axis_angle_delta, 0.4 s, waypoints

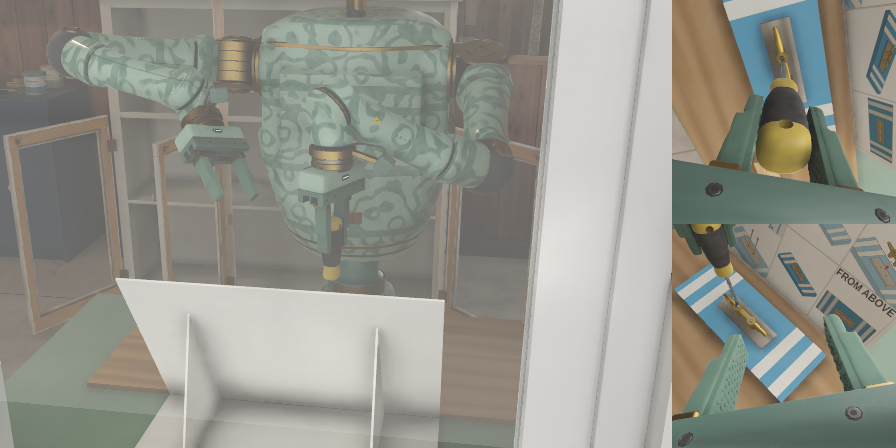R 435 -141 291, 55 52 -66, 79 -58 20, 60. L 482 26 235, 1 0 -100, 90 -45 1, 32. Base. Camera 1629 220 681, -93 -15 -34, -16 99 0

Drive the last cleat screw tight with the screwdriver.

right position: 0.0 0.0 0.0
left position: 0.0 0.1 0.3; rotation: -0.01 0.00 1.00 51.5; gripper: 2.3
base: 0.0 0.0 0.0
